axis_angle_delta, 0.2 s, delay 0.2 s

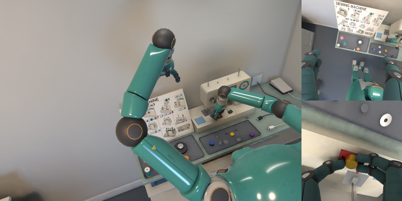R 602 -151 75, 17 4 -99, -37 93 -3, 21, tips 0 -21 130, 12 17 131, -12 16 131. L 423 230 601, 27 6 -96, 14 -99 -2, 126, tips 0 75 145, 12 -74 147, -12 -74 147. Base. Camera -246 401 1136, 75 -13 -65, -30 -94 -17

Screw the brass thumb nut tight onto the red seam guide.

right position: -0.1 0.0 0.0; rotation: 0.01 0.01 1.00 45.2; gripper: 1.5; thumb: 0.0 0.3 0.0; index: 0.0 -0.3 0.0; middle: 0.0 -0.3 0.0
left position: 0.0 0.0 0.0
